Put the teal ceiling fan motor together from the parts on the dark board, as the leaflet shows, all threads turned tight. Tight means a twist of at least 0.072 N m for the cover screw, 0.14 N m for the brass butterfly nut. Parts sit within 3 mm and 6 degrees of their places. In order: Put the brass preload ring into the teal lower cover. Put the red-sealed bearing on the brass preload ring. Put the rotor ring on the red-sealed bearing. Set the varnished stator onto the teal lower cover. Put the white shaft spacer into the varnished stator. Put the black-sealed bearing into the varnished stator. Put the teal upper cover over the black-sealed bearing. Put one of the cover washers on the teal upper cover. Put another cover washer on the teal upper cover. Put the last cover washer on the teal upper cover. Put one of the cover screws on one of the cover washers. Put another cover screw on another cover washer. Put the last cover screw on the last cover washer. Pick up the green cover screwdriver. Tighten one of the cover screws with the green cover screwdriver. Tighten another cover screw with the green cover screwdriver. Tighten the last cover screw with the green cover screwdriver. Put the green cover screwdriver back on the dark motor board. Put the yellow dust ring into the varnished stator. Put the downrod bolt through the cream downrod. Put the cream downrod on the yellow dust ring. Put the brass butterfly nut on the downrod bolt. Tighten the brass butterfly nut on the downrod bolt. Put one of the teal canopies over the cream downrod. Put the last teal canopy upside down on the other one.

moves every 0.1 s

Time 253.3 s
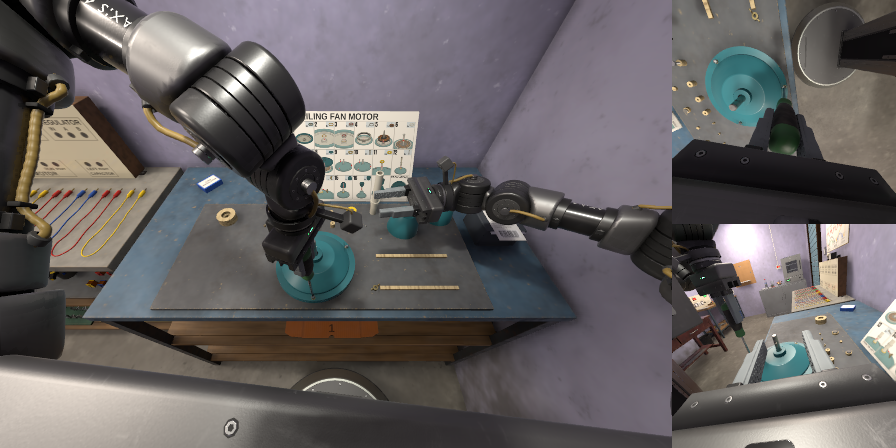C550 R523592344401506492492500600050e631567296 L484594306500600500471500404029e430500324 E506550

L500500498500435500500
L500500498500435500500
L501500498500435500500e502497498
L501499498500436500500
L502499499500436500500
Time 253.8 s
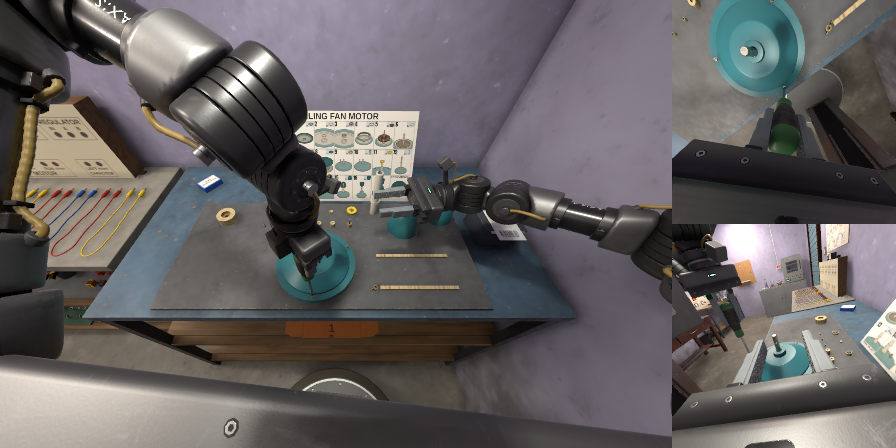C550 R523592344401506491491500600050e631567296 L485594305500600500571500429029e431498323 E506550

L502500499500435500500e502496498
L502500500500435500500
L501500500500435500500
L502499500500435500500e502497498
L502500500500436500500
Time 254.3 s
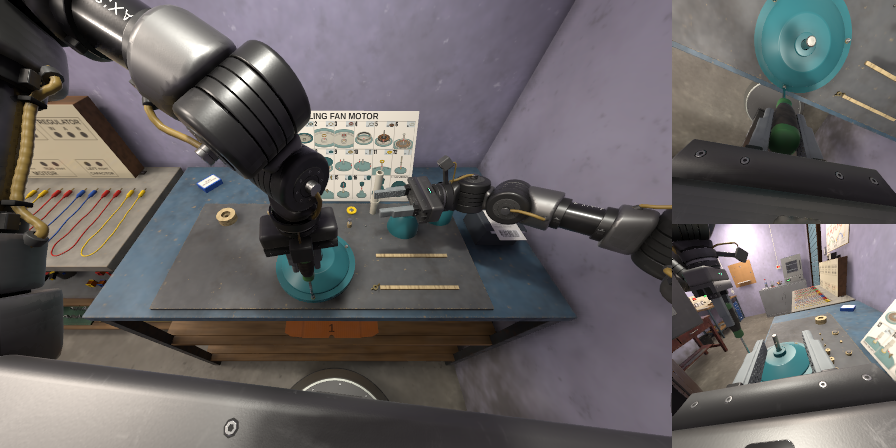C550 R523592344401506492492500600050e631567296 L485594305500600500596500529029e432497322 E506550

L502500501500436500500
L501500501500436500500e501497499
L500501502500435500500
L500502502500439500500
L500504501500459500500
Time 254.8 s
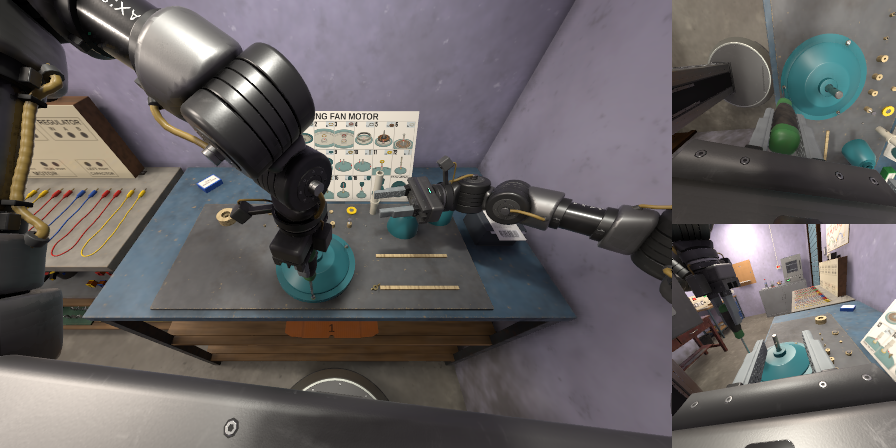C550 R523592344401506492492500600050e631567296 L486595305500600500522500598029e433497322 E506550

L500505500500486500500
L500504499500520500500e502501501
L499502499500546500500e501500500
L499502498500562500500
L499502498500566500500
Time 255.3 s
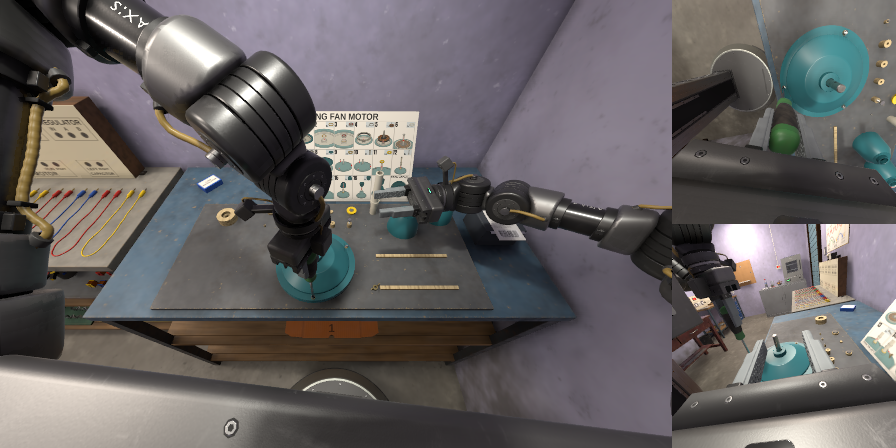C550 R523592345401506492492500600050e631567297 L486596305500600500552500585029e433498322 E506550

L498502499500566500500e499503502
L498502499500566500500
L498502499500566500500
L498502500500566500500e499503502
L498502500500566500500
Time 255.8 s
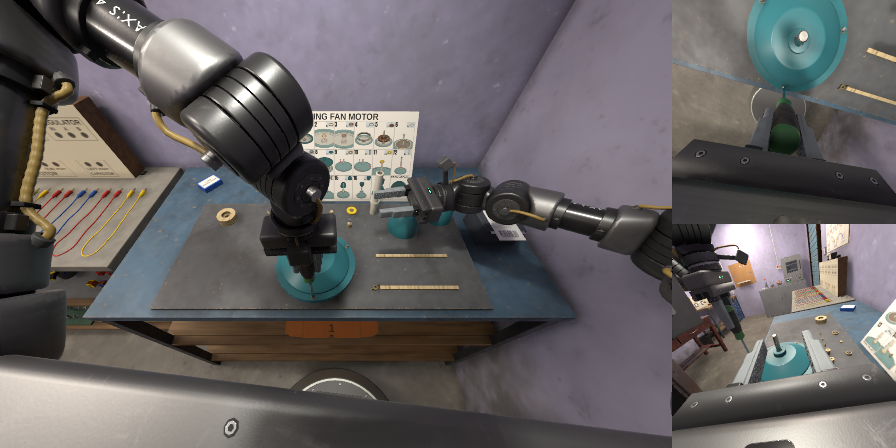C550 R523592345401506492492500600050e631567296 L485596305500600500600500494029e433499323 E506550

L498502501500566500500
L498502501500566500500
L498502501500566500500e498503501
L498502501500566500500
L499502501500566500500
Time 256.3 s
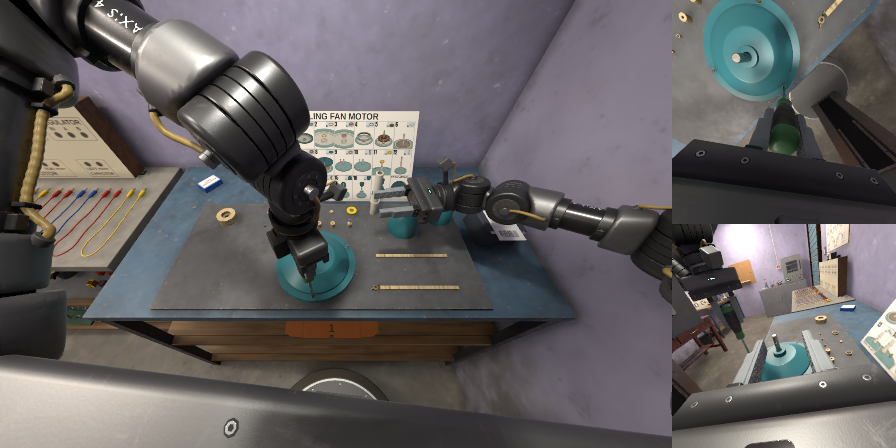C550 R523592344401506491491500600050e631567296 L485596305500600500542500409029e432500324 E506550

L499502502500567500500
L499501502500566500500e499503502
L500501502500566500500
L500501502500566500500
L501501502500566500500e501503501
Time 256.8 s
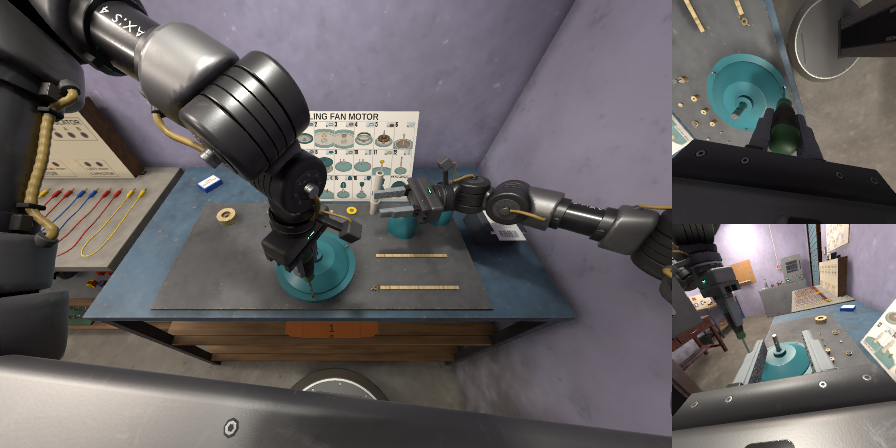C550 R523592345401506492492500600050e631567296 L485596306500600500439500421029e431502325 E506550

L501501501500566500500
L501501501500566500500
L501501500500562500500e502502501
L501501500500542500500
L500501500500519500500
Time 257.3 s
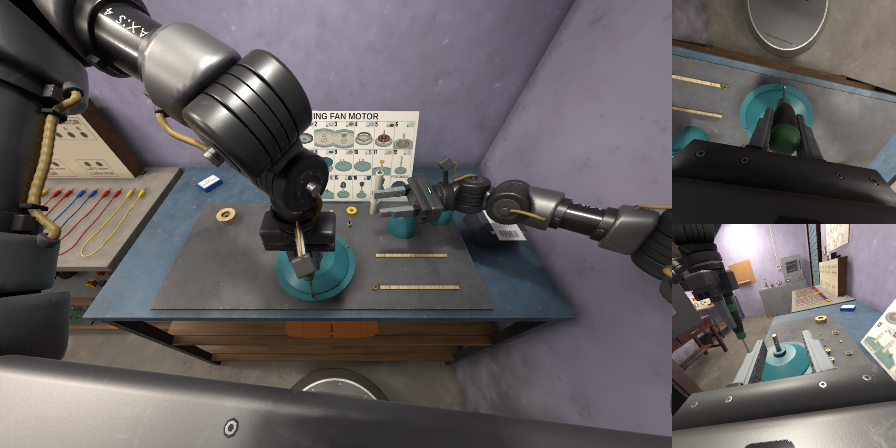C550 R523592344401506492492500600050e631567296 L485596306500600500400500507029e431502325 E506550

hold
hold
hold
L500497500500498500500
L500494500500493500500
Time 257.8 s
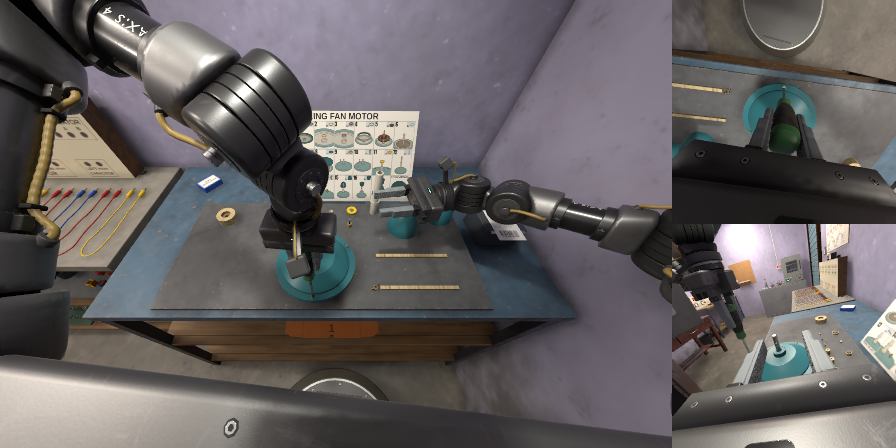C550 R523592344401506492492500600050e631567296 L485595306500600500400500509029e431502325 E506550

L499494500500473500500
L498497500500452500500
L498499499500439500500e499497498
L499500499500436500500
L499500498500436500500
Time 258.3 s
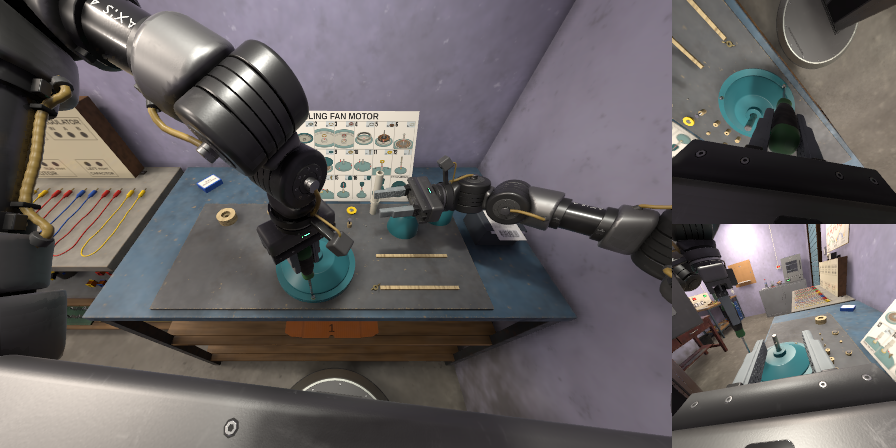C550 R523592344401506492492500600050e631567296 L485594306500600500427500432029e431501324 E506550

L499500498500436500500e499497498
L499500498500435500500
L500499498500435500500
L500499498500435500500e501496498
L500500498500436500500
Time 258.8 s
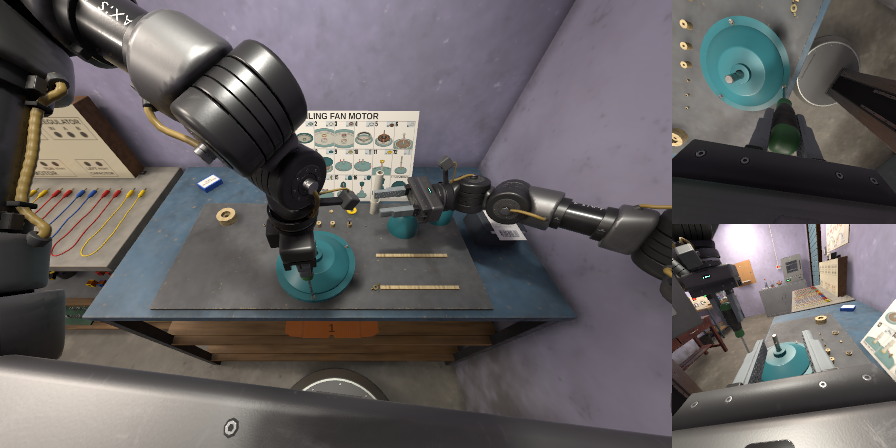C550 R523592344401506492492500600050e631567296 L484594305500600500525500403029e431500323 E506550

L501500498501435500500
L502500498501436500500e504496498
L502499499500436500500
L501499499500436499500e501496497
L501500499500435500500
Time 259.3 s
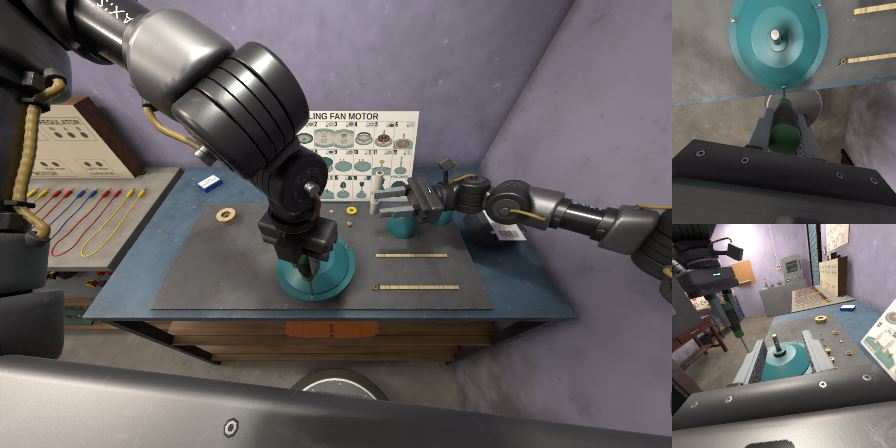C550 R523592344401506492492500600050e631567296 L485594305500600501597500476029e432498323 E506550

L501500500500435500500
L502500501500436500500e502497498
L502500501500435500500
L502500501500435500500
L501499501500435499500e500497498
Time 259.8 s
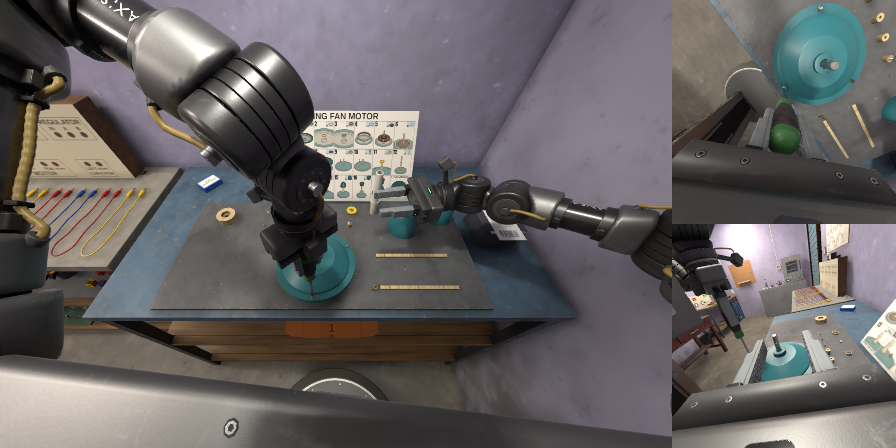C550 R523592344401506492492500600050e631567296 L486594305500600500568500574029e433497322 E506550

L501500502500436499500
L500502502500439500500
L500505501499460500500
L500506500500485500500
L500504499500520500500e502501501
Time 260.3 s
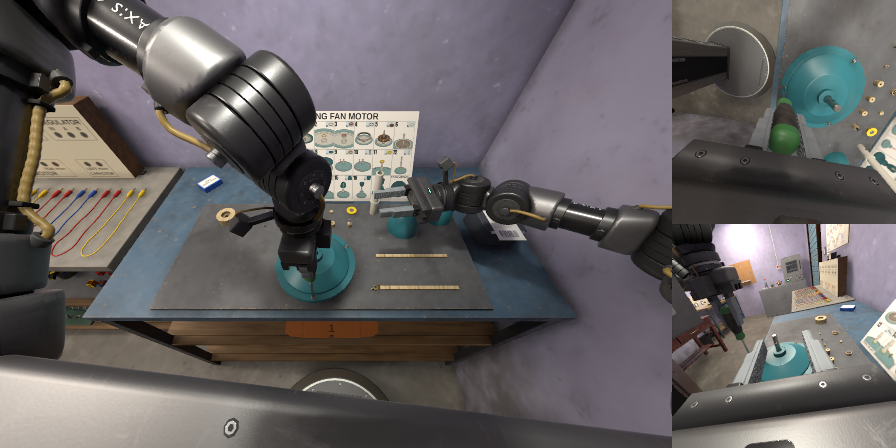C550 R523592344401506492492500600050e631567296 L486596306500600500509500600029e433498322 E506550

L499502498500547500500e502500500
L499502498500562500500
L499502498500565500500
L498502499500566500500e499503501
L498502499500566500500
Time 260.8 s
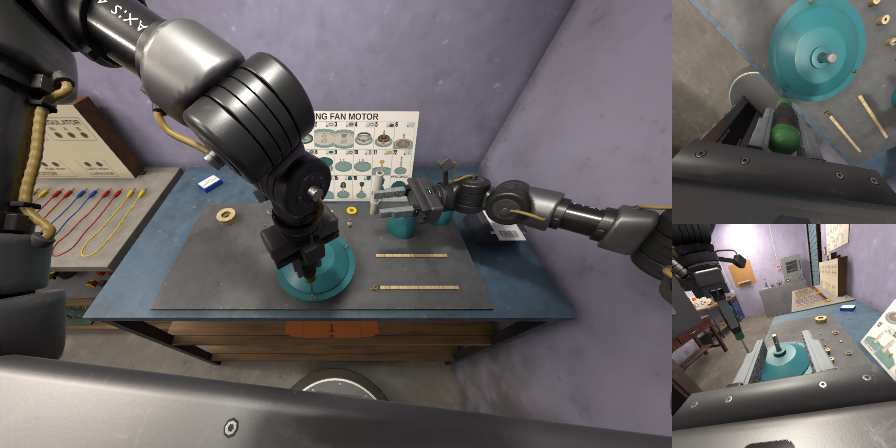C550 R523592344401506492492500600050e631567296 L486596305500600500589500546029e433499323 E506550

L498502499500566500500
L498502500500566500500
L498502500500567500500e499503502
L498502501500566500500
L498502501501567500500
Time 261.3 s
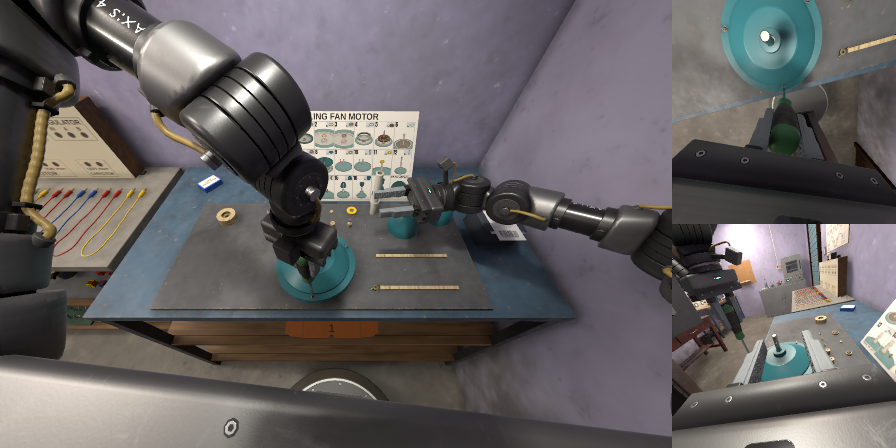C550 R523592345401506492492500600050e631567296 L485596305500600500582500443029e432500324 E506550

L498502501501566500500e498504502
L498502502500566500500
L499502502500565500500
L499502502500566500500e499503502
L500502502500566500500
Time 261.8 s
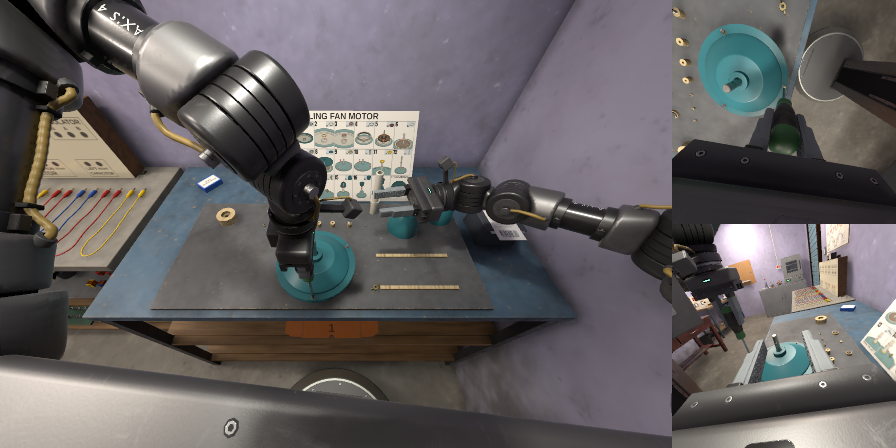C550 R523592344401506492492500600050e631567296 L485596306500600500488500401029e431501324 E506550

L500502502500566500500
L500501502500566500500e500503502
L501501502500566500500
L501501501500566500500
L501501501500566500500e501503502
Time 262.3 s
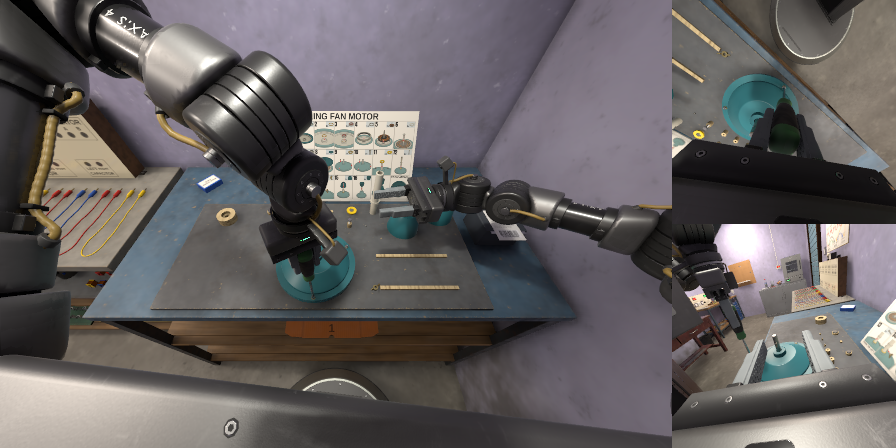C550 R523592344401506492492500600050e631567296 L485596306500600500407500463029e431503325 E506550

L501501501500563500500
L501501500500542500500
L500501500500519500500
hold
hold
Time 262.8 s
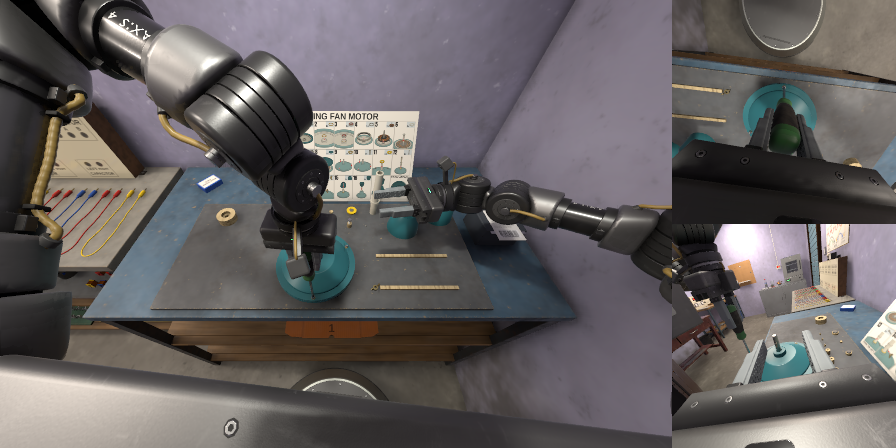C550 R523592344401506492492500600050e631567296 L485596306500600500401500511029e431503326 E506550

hold
L500497500500498500500
L500494500500492500500
L499494500500473500500
L498497499500453500500e498494496
L498499499500440500500
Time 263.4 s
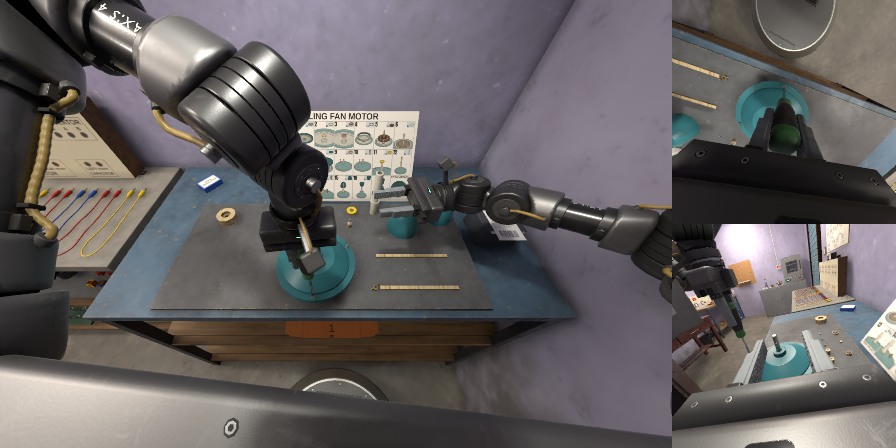C550 R523592344401506491491500600050e631567296 L485595306500600500402500479029e431502325 E506550

L499500499500436500500
L499500498500435500500
L499500498500435500500e500496498
L499499498501436500500
L500499498501436500500
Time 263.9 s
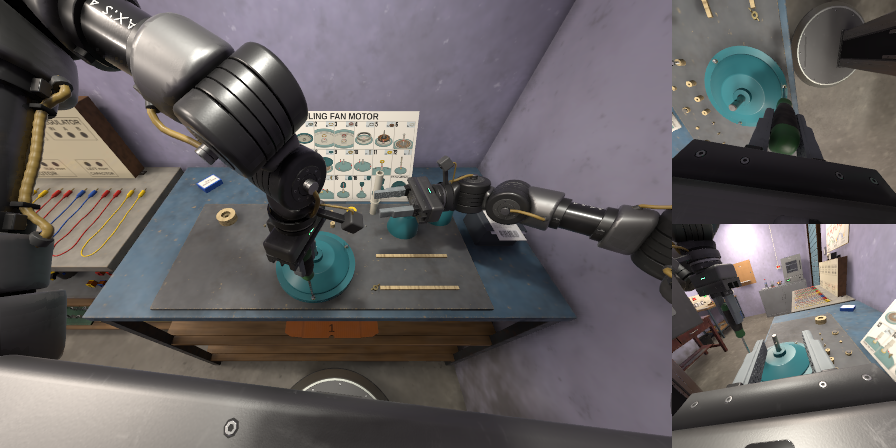C550 R523592344401506492492500600050e631567296 L484595306500600500471500404029e431500324 E506550

L500500498500435500500e501497498
L500500498500435499500
L501500498500436499500
L501499498500436500500e502497498
L502499499500435500500
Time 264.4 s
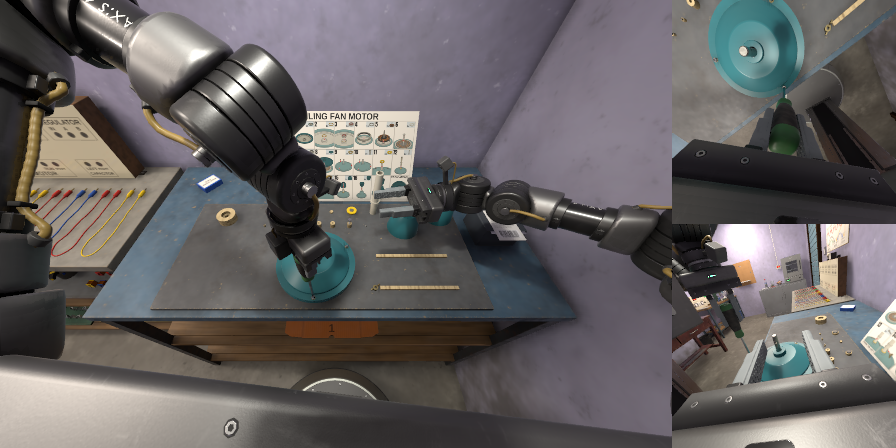C550 R523592344401506492492500600050e631567296 L485595305500600500571500429029e431499323 E506550

L502499499500435500500
L502500499500435500500e503496498
L501500500500435500500
L501500501500436500500
L502500501500435500500e501498499
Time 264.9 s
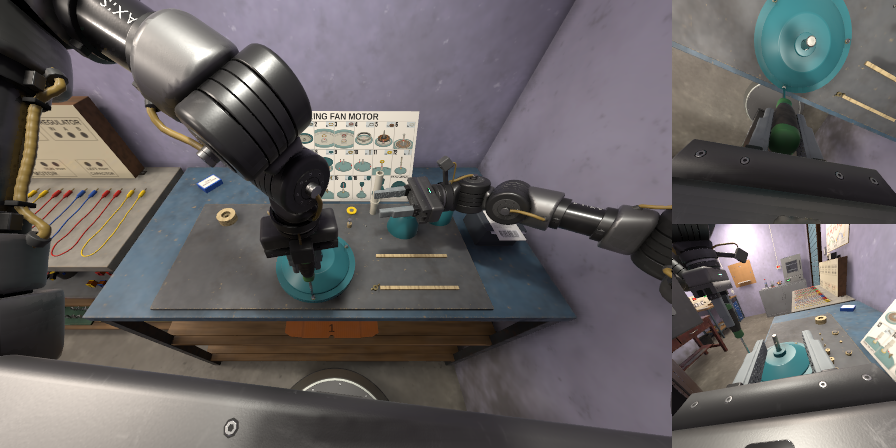C550 R523592344401506492492500600050e631567296 L486595305500600501596500529029e432498322 E506550

L502500501500436500500
L501500501500435500500e501496497
L501500501500436499500
L500502501500440499500
L500504501500459500500
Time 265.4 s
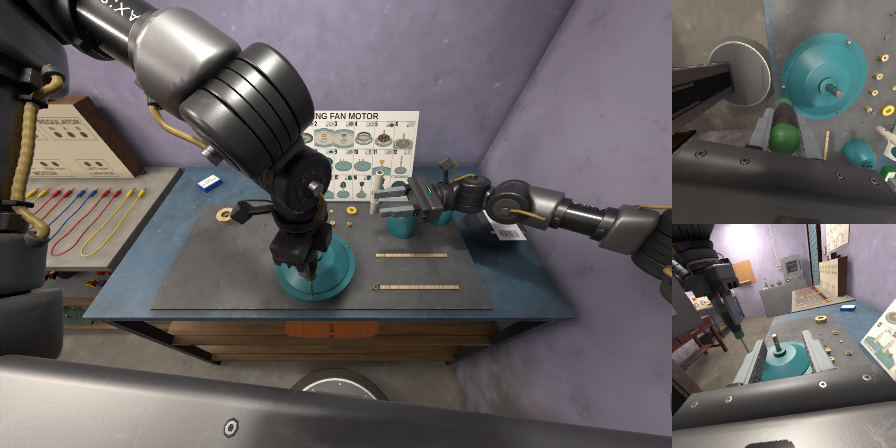C550 R523592344401506492492500600050e631567296 L486595305500600501522499598029e433497322 E506550

L500506501500485500500
L500504500500520500500e502502502
L500502499500546500500e501501501
L499502498500562500500
L499502498500566500500
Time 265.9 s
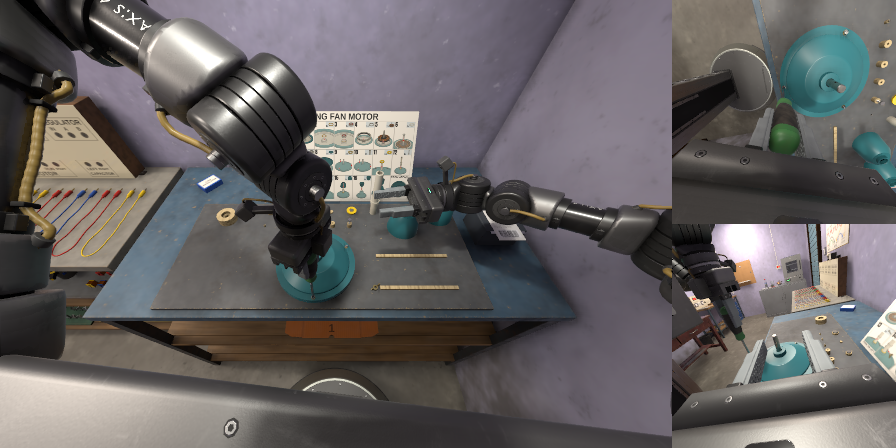C550 R523592345401506492492500600050e631567297 L486596305500600500552500585029e434498323 E506550

L498502499500566500500e499503502
L498502499500566500500
L498502499500566500500
L498502500500566500500e499503501
L498502500500566500500
